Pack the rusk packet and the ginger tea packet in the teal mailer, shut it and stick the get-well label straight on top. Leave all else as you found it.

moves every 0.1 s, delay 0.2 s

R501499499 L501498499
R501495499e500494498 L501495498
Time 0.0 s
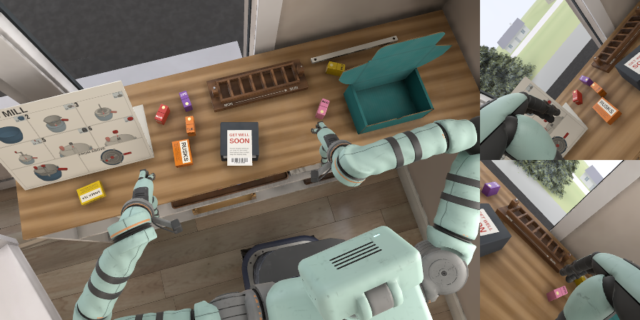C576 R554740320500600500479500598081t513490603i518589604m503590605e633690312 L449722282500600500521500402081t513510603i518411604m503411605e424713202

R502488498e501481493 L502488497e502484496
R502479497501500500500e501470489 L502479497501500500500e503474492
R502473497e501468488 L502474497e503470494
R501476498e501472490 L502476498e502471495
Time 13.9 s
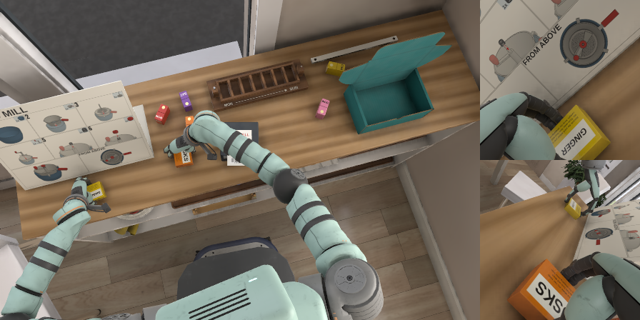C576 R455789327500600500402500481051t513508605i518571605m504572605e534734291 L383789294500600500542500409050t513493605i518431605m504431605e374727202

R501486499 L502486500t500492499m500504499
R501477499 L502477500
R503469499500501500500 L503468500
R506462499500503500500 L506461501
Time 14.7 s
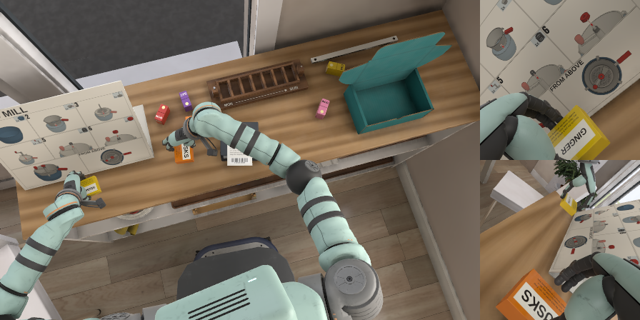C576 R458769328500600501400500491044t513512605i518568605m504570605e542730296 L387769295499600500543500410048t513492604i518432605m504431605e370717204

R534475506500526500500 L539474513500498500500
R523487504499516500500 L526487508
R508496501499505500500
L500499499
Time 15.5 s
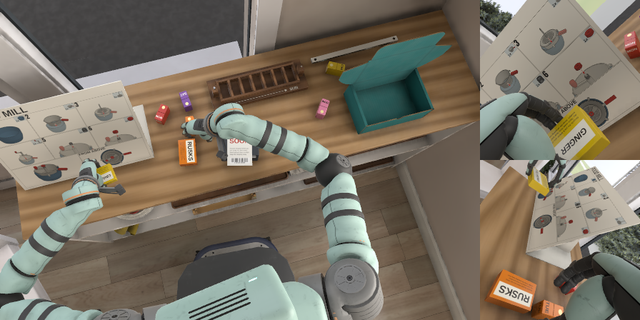C576 R471757331500600500404500528045t513511605i518568605m504568605e560727300 L402757300500600500546500411048t513492604i518432605m504431605e371717217

R497505498500496500500t500493500i500507500m500506500
R492510497500493500500t500487500i500512500m500512500
R489515496500490500500t500485500i500513500m500514500
R488517496500488501500i500510500
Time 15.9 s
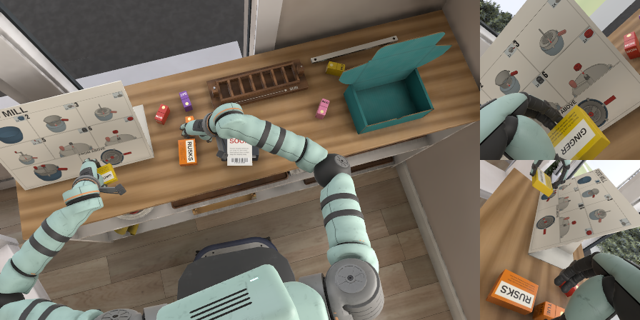C576 R470759331500600500403500523051t513508605i518572606m504572605e559728299 L402757300500600500546500411048t513492604i518432605m504431605e371717217

R488517496500487501500
R487518496500487500500
R487518496500488500500m500501500 Lt501492500m500503500
R489519496501490500500
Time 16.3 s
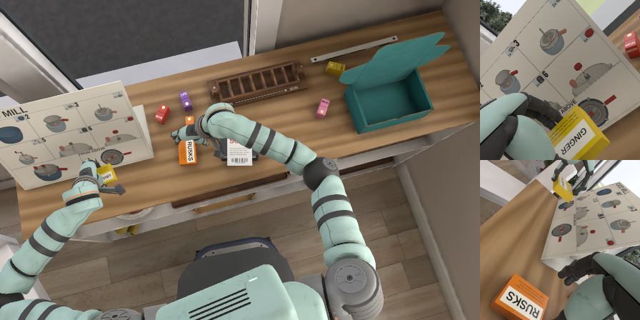C576 R464767329500600500400500505077t513495605i518584606m503583605e553730298 L402757300500600500546500411048t513492604i518432605m504431605e371717217

R492521497501492500500
R496523498500495501500
R499524498500498501500
R500523499
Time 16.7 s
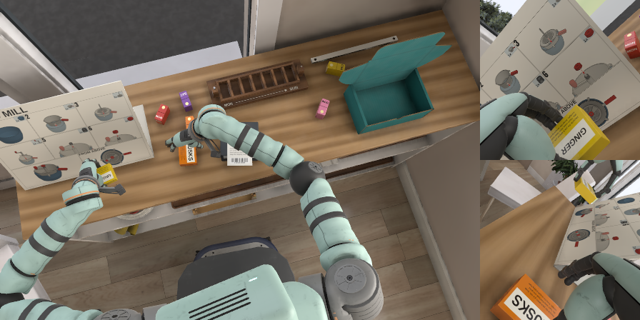C576 R459777328500600500400500490077t513494605i518584606m503584605e545732295 L402757300500600500546500411048t513492605i518432605m504431606e371717217

R501520499
R501514499
R501509499
R501504499
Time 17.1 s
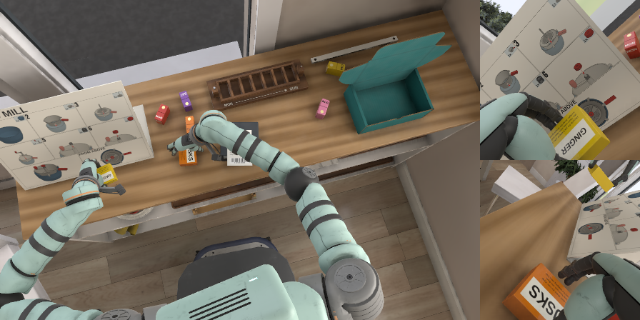C576 R459787328500600500401500489077t513494605i518584606m503584605e541736292 L402757300500600500546500411048t513492605i518432605m504431606e371717217

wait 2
Rt500502500i500498500m500498500
Rt500507500i500493500m500492500
Rt500511500i500489500m500488500
Rt500510500i500490500m500488500
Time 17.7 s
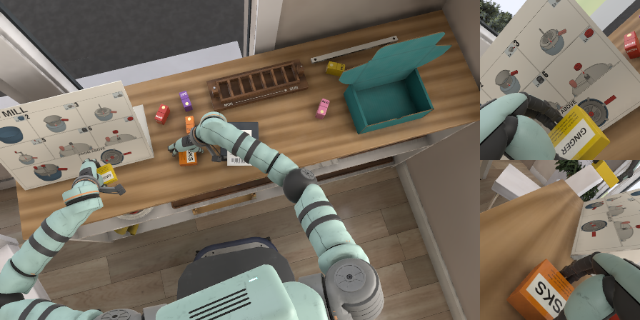C576 R459789328500600500401500489076t513495605i518584606m503584605e541737291 L402757300500600500546500411048t513492605i518432605m504431606e371717217

Rt500509500i500491500m500495500
Rt500502500i500497500m500495500
Rt500497500i500502500m500499500
Rt500502500i500500499m500498500
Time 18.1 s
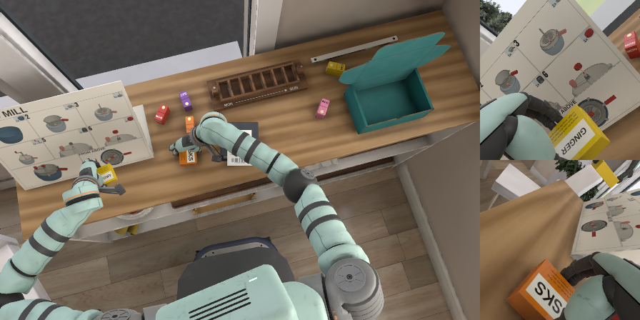C576 R459789328500600500401500489053t513506605i518572606m504572605e541737291 L402757300500600500546500411048t513492605i518432605m504431606e371717217

Rt500508500i500497500
Rt500508500m500498500
Ri500495500m500496499
R501495499m500495499
R501490499
R501481499t500507500
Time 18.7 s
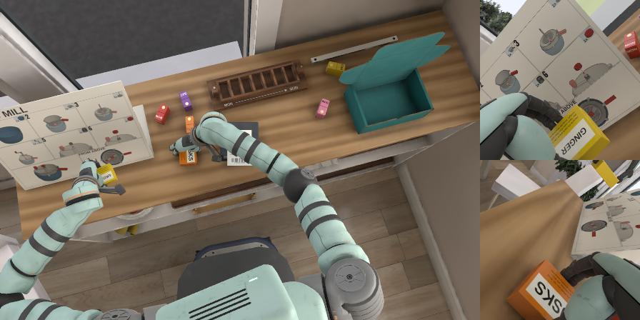C576 R459789328500600500401500489052t513507605i518571606m504571606e541737291 L402757300500600500546500411048t513492605i518432605m504431606e371717217

R502473499
R504465499500502500500
R507459500500505500500
R514458502500512500500
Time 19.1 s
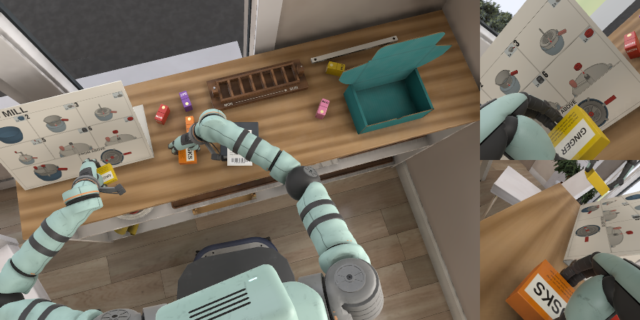C576 R459782328500600500401500490051t513506605i518570605m503570605e543735293 L402757300500600500546500411048t513492605i518432605m504431606e371717217

R521459504500519500500 L503498500
R528464505500523500500 L511497502
R534470506499526500500 L520497505500499500500
R539479508499527500500 L531497510500498500500
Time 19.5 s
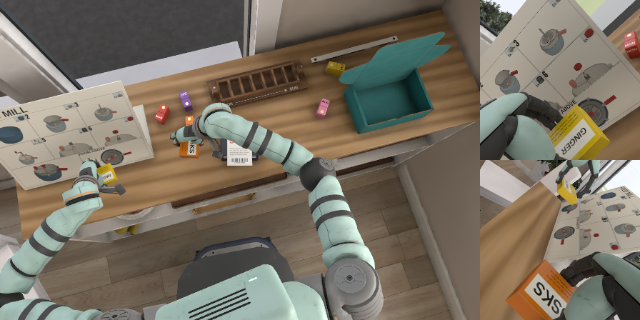C576 R464765329500600501400500507051t513506605i518570605m503570605e553730298 L402757301500600500546500411048t513492605i518432605m504431606e371717218

R542488509499527500500 L541497514500498500500
R545495510499527500500 L548497516500498500500
R547498510500527500500 L550497516500498500500
R547499509500527500500 L548497515500497500500
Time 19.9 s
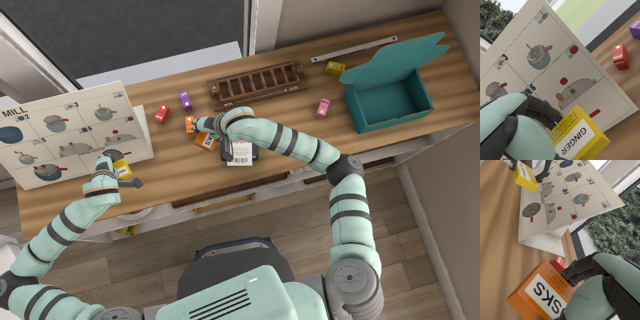C576 R481756333500600500411500546051t513506605i518570605m503570605e569727299 L415756305500600500548500412048t513492605i518432605m504431606e376723230

R544498508500525500500e527502490 L545496514
R534498506500520500500 L536496511501499500500
R523499504500514500500 L525497507501499499500
R512499502500507499500 L513498503500499499500
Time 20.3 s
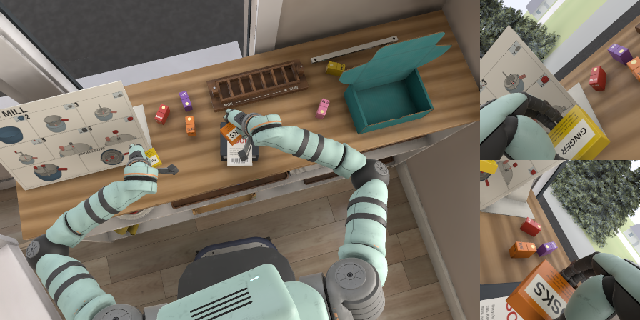C576 R501755338500600500437499577051t513506605i518570605m503570605e584727295 L436756313499600499551500414048t513492605i518432605m504431606e389728249

R504499500500503499500 L504499500
L500499499
R499498499
hold
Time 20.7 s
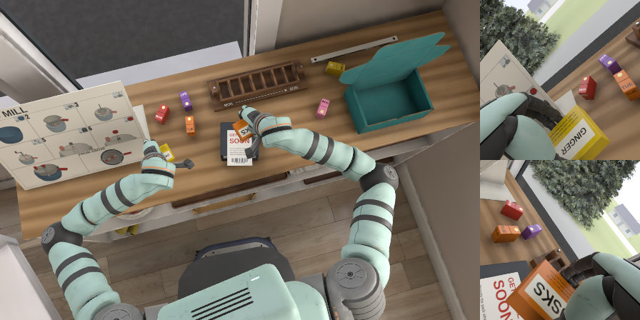C576 R508755339500600501448499585051t513506605i518570605m503570605e588727293 L443755315500600500552500415048t513492605i518432605m504431606e394728255

hold
hold
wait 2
R499499498
hold
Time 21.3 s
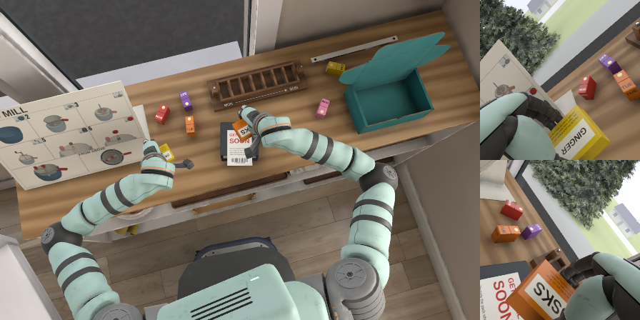C576 R507755339500600500448500585051t513506605i518570605m503570605e588727294 L443755315500600500552500415048t513492605i518432605m504431606e394728255

R500498499
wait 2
B500498499
B501491497
B502482494
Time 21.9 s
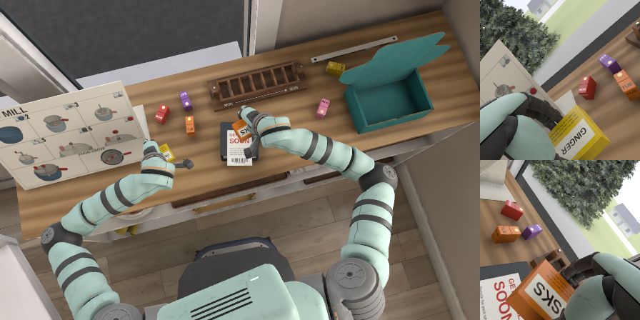C576 R507755339500600500448500585051t513506605i518570605m503570605e587727294 L443755315500600500552500415048t513492605i518432605m504431606e394728254

B502473490
B502464487
B503455484
B504448481
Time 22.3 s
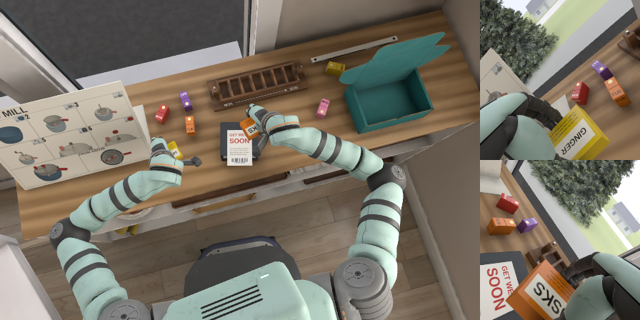C576 R515755341501600501450500586051t513506605i518570605m503570605e596727294 L451756318501600500550500414048t513492605i518432605m504431606e402728259

B504443479
B504439478
B504435477
B504433476
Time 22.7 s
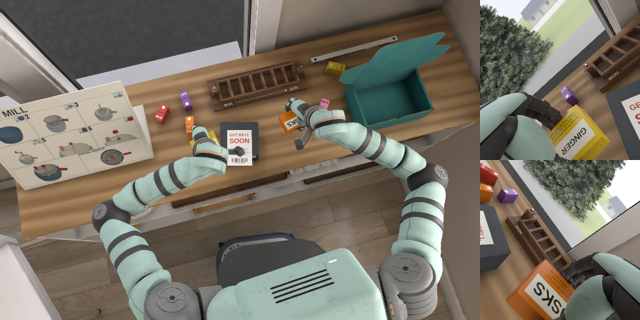C576 R545755346500600500455500589051t513506605i518570605m503570605e622727294 L480755327500600500545500411048t513492605i518432605m504431606e427728270

B505433475
B505434476
B504436477
B504439478
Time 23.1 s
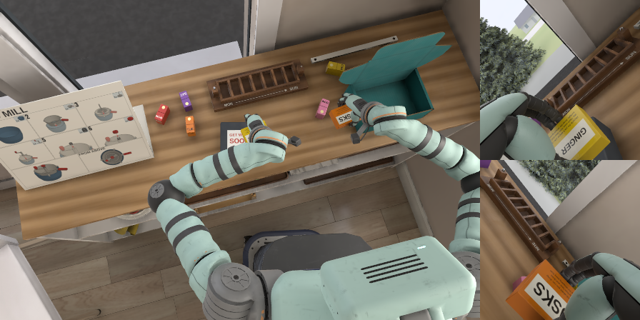C576 R584755350500600500461500592051t513506605i518570605m503570605e657727293 L517755335500600500539500408048t513492605i518432605m504431606e460728283

B504444480
B503451482
B503458485
B503465488
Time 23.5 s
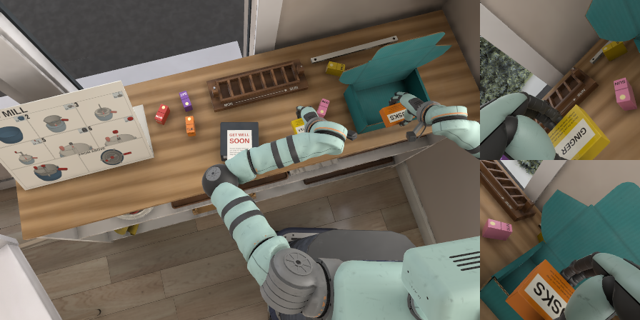C576 R621755351500600500468500595051t513506605i518570605m503570605e689727289 L553755341500600500533500405048t513492605i518432605m504431606e491728292

L497499499 B502474491
B501484494
hold
hold
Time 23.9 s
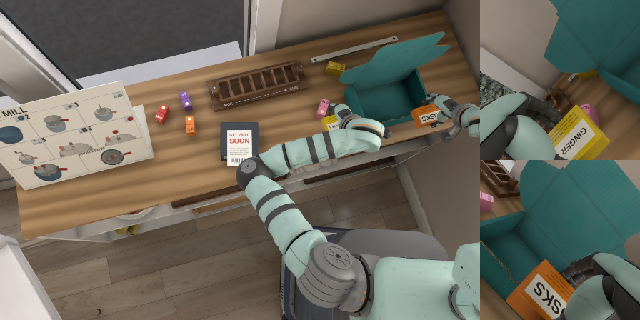C576 R641756350500600500471500596051t513506605i518570605m503570605e707727286 L573755343500600500529500404048t513492605i518432605m504431606e510728297

hold
hold
hold
Lt499492499
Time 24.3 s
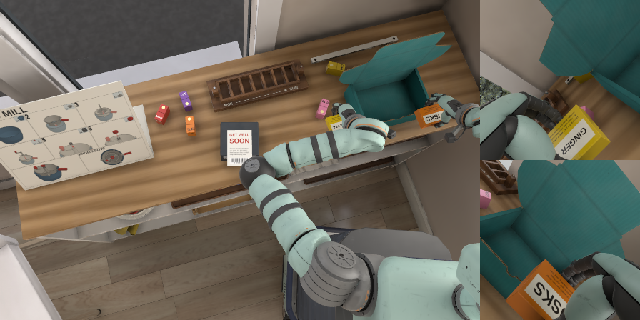C576 R642755350500600500472500596051t513506605i518570605m503570605e709727286 L574755343500600500528500404048t513492605i518432605m504431606e512728297

hold
hold
hold
hold
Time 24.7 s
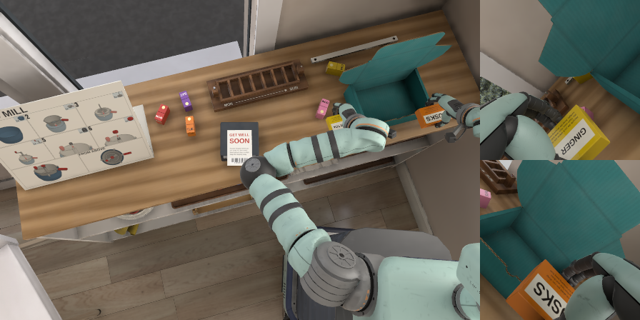C576 R643755350500600500472500596051t513506605i518570605m503570605e709727285 L575755343500600500528500404048t512492604i518432605m504431606e512728297

R497501506
R494503515
R489507526
R485510536
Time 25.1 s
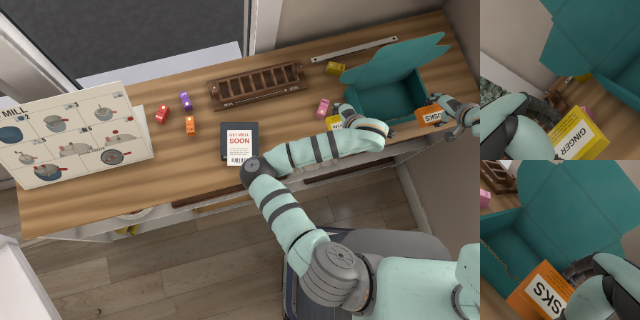C576 R642756351500600500472500596051t513506605i518570605m503570605e708727286 L575755343500600500528500404048t512492604i518432605m504431606e512728297

R483512541500501500500 Lt501492500i499505499
R483514541
R486518533
R490523523
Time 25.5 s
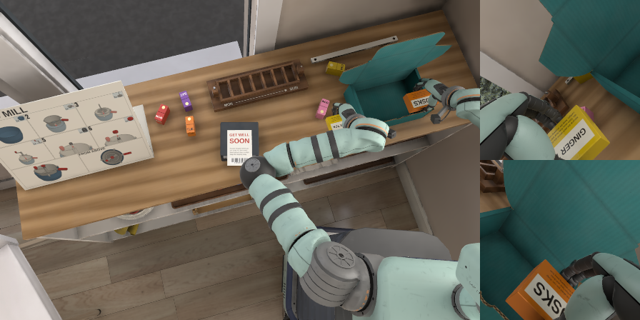C576 R636761366500600499472501596051t513506605i518570605m503570605e696727293 L575755343500600500528500404048t512492604i518432605m504431606e512728297

R495528512
R499531503
R501532499
R500530499
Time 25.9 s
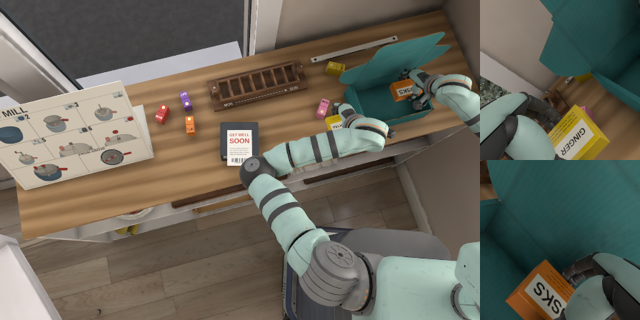C576 R632772377500600499472501596051t513506605i518570605m503570605e684729297 L574755343500600500528500404048t513492604i517432605m503431606e512728297

R500523499
R500516498t500505500i500497500m500498500
R501508499t500502500i500499500m500499500
R500503499t500499500i500501500m500501500
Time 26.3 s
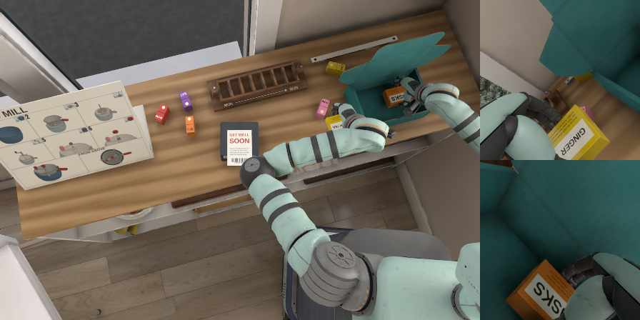C576 R632785378500600500472500596051t513506605i518570605m503570605e681733295 L575755343500600500528500404048t513492604i517432605m503431606e512728297

Rt500499500i500502500m500501500
R500497498t500498500i500502500m500502500
R501493498t500498500i500503500m500503500
R501488498t500495500i500507500m500507500
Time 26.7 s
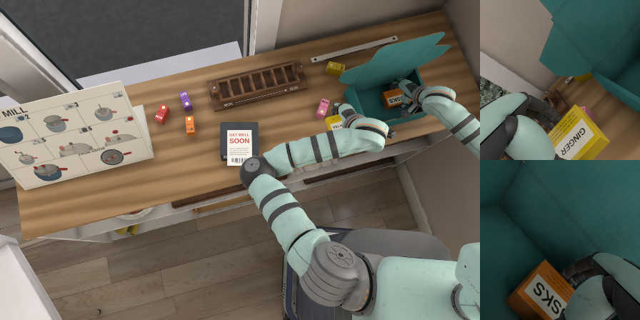C576 R632788378500600500472500596054t513505605i518571605m503571605e680734295 L574755343500600500528500404048t513492604i517432605m503431606e512728297

R501477498m500507500
R501466498 L502498500
R503460498500501501500 L507500503
R507458499500502503500t500501500i500498500m500497500 L514502509
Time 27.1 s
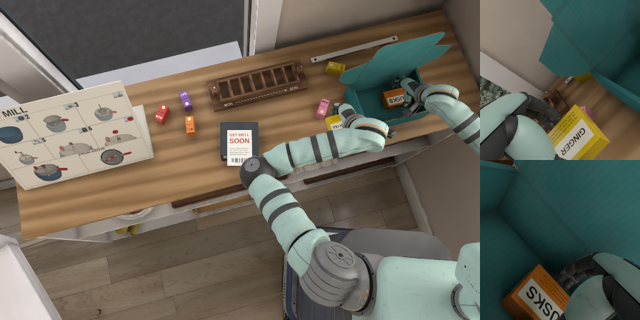C576 R632783377500600500472500596064t513501605i518577606m503577605e682733295 L574755343500600500528500404048t513492604i517432605m503431606e512728297

R517462501500503507500t500506500i500492500m500491500e518485502 L524504517
R528467505499506511500t500510500i500489500m500488500e523487498 L533506524
R539472508499509515500t500509500i500489500m500488500 L538508528
R545476510499510518500t500509500i500489500m500488500 L540509529501501500500
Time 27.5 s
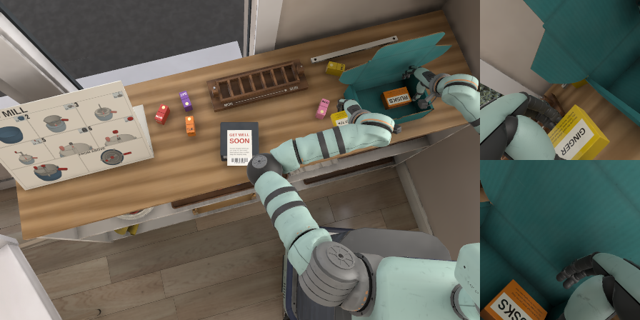C576 R635766378495600500475498597062t513501605i518576606m503576605e689727296 L580757348500600500528500404048t513492604i517432605m503431606e519729300

R546476513499510520500t500509500i500493500m500495500 L541508529
R543475516499511520500t500509500i500494500m500495500 L539509529
R536474521499511519500t500499499 L534512526
R527474526499511518500t500504499i500493499m500495499 L527516521
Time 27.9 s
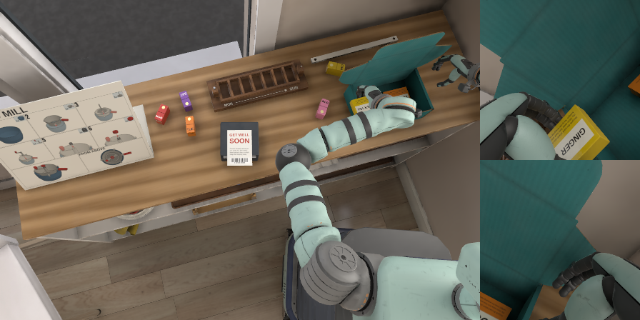C576 R653755383469595501490496599037t513512605i518563606m503562605e700725293 L598761361499600499528499404048t513492604i517432605m503431606e537728306

R515478530499511518500t500504500i500498500m500498500 L517522513
R503484530500510516500t500505499i500498499 L507528506
R495490523500507511500t500501500i500502500 L501532501
R492495515500505507500t500501500 L499532499
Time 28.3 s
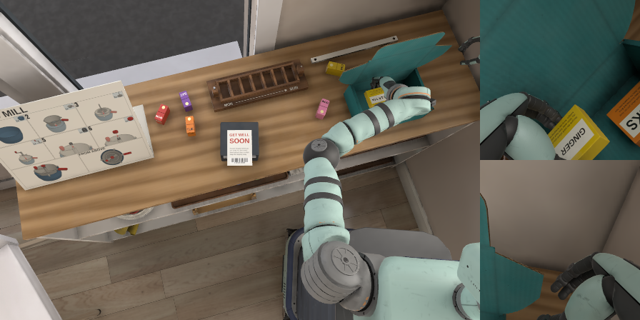C576 R665744395443582506508498600028t513517604i518557605m503558605e698719296 L610770371499600499528500404048t513492604i517432605m503431606e553726308

R494497507 L499527498
L500521498t500494500i500504500m500502499e506503498
L499514498t500498500i500501500m500501500
L499506499t500501500i500499500m500499500
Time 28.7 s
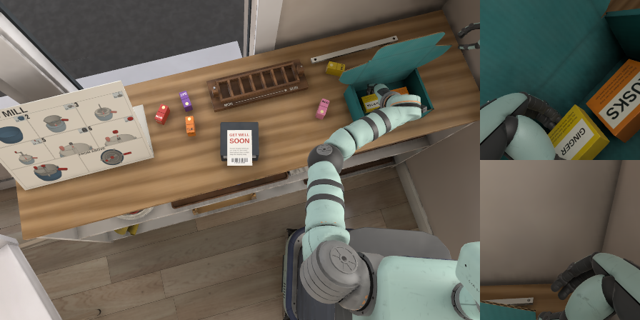C576 R663742403434574510516500599027t513519604i518558605m503558605e690714301 L611784372500600500528500404048t513492604i517432605m503431606e556730306

L499501499t500501500i500499500m500498500
Lt500502500i500498500m500498500
L499497498t500502500i500497500m500497500
L499493498t500505500i500493500m500494500
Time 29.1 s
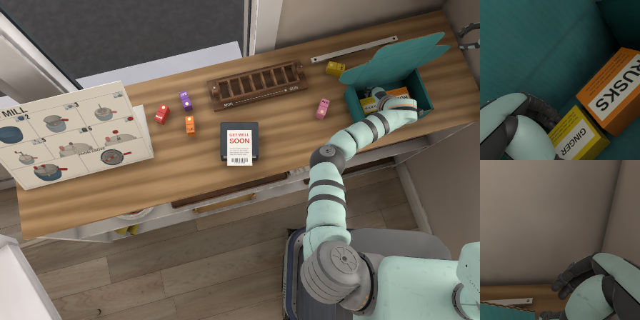C576 R663742403434574511516500599026t513520604i518559605m503558605e690714301 L611788372500600500528500404051t513494604i517431605m503430605e557731305

L499484498t500505500i500493500m500493500
L499474498m500495500
L499464498
L498458497500500499500t500497500i501504500m500503500
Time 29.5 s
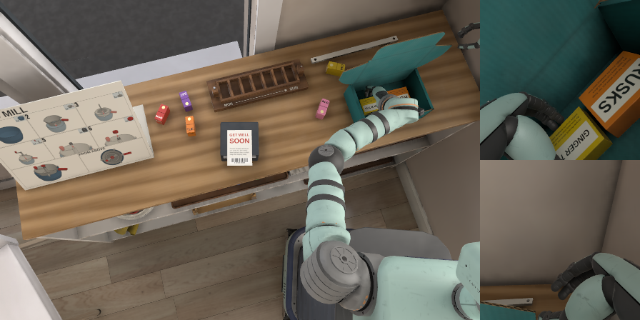C576 R663742403434575511516500599026t513520604i518559605m503558605e690715301 L611785371500600500528500404061t512497605i517424605m503425606e556730306

L490459495502498497500t500491500i501510500m500509500e482491505
L481463492503496494500t500488500i500513500m500512500e472496503
L469469488505493489500t500489500i500513500m500512500e459504496
L459474486507491486500t500490500i500510500m500511500e449510489
